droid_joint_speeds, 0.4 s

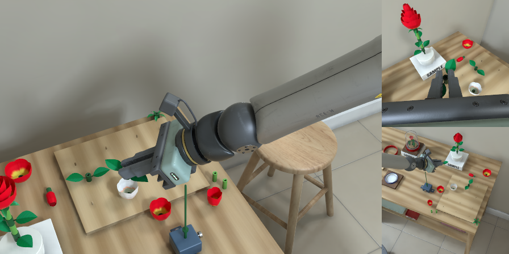R joints 37 31 0 100 151 9 26, 614 -421 215, 71 -45 -54, -54 -84 0, 9. Torso joints 485. Base. Camera 764 122 849, -32 -64 -69, -90 44 1

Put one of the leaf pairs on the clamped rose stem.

[-1.26, -0.20, -1.27, 0.36, 0.52, -0.02, 0.15, 0.93, 0.000, 0.000, 0.000, 0.000]
